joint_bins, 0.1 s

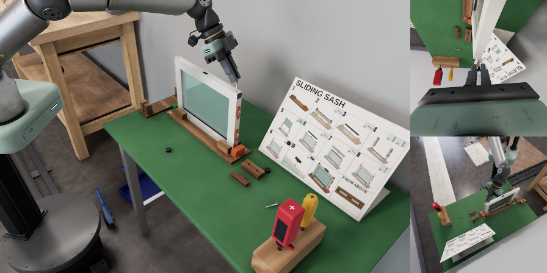R joints 10 52 49 66 -69 60 -109, 775 121 296, 51 -19 -84, 39 92 3, 9. Torso joints 495. Base. Camera 834 -702 742, -14 76 -63, 98 18 0

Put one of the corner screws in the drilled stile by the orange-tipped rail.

128 129 128 128 128 127 127 14 128 128 128 128
